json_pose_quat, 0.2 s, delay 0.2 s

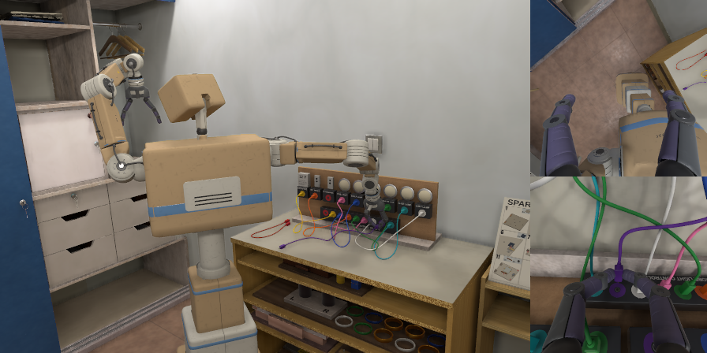R 73 -754 79, 19 -28 -94, 83 56 0, 7, tips 0 -12 146, 0 12 146. L 333 197 588, 15 -1 -99, 0 -100 1, 126, tips 0 75 146, 0 -74 147. Base. Camera -1453 215 741, 93 -28 -23, -30 -95 -5
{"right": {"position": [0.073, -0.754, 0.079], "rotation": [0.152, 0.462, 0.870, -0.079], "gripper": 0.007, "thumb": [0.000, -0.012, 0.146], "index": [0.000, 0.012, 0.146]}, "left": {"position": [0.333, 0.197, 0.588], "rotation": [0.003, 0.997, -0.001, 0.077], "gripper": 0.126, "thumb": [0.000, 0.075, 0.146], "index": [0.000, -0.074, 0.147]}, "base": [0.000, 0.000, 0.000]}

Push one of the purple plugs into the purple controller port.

{"right": {"position": [0.082, -0.768, 0.081], "rotation": [0.156, 0.464, 0.868, -0.082], "gripper": 0.000, "thumb": [0.000, 0.000, 0.140], "index": [0.000, -0.007, 0.138]}, "left": {"rotation": [0.003, 0.997, -0.001, 0.078]}}
